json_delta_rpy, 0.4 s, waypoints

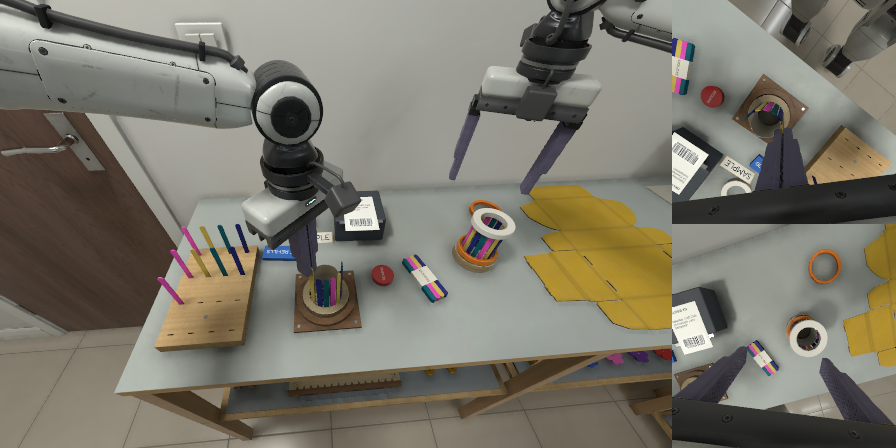R 501 -319 1047, 0 0 -100, -45 -89 0, 108. L 404 13 966, -1 0 -100, -69 72 0, 1. Base. Camera 150 -9 1320, 69 -7 -72, -11 -99 0

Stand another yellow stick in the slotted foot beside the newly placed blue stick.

{"right": {"position": {"x": 0.0, "y": -0.2, "z": 0.2}}, "left": {"position": {"x": -0.3, "y": -0.4, "z": -10.0}, "grip": 0.00}, "base": {"forward": -0.2, "left": 0.0, "turn_left": 0.0}}
